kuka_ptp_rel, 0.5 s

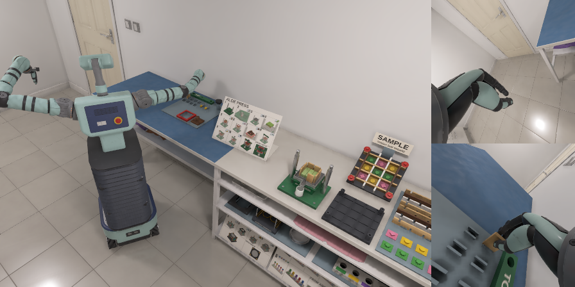R joints 30 81 -1 42 141 -101 -35, 453 -655 61, -5 9 -99, 87 49 0, 4, tips 13 31 104, 20 48 105, 5 48 105. L joints 100 115 -58 112 131 -89 48, 454 398 314, 0 0 -100, -100 9 0, 1, tips 13 -29 104, 13 -49 105, 6 -37 62. Torso joints 160. Base. Camera -1688 -21 1240, 73 -31 -61, -36 -93 3

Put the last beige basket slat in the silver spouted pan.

R: PTP_REL {A1 1.62, A2 2.35, A3 0.05, A4 0.25, A5 1.73, A6 -3.13, A7 3.25}
R: GRIP(0.0)
R: SET_thumb({thumb_x 0.5, thumb_y 3.9, thumb_z -1.7})
R: SET_index({index_x -0.8, index_y -2.4, index_z -0.8})
R: SET_middle({middle_x -0.3, middle_y -3.1, middle_z -0.6})
L: GRIP(1.0)
